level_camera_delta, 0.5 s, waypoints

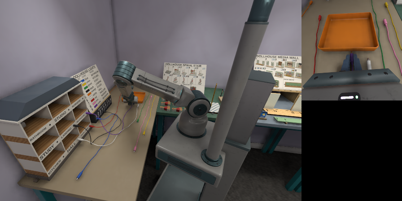R -146 609 1042, 4 72 69, 100 0 -6, 11. Base. Camera 1426, 1 49 87, 100 -2 0

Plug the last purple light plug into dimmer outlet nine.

R500470500500491500489 B500500500
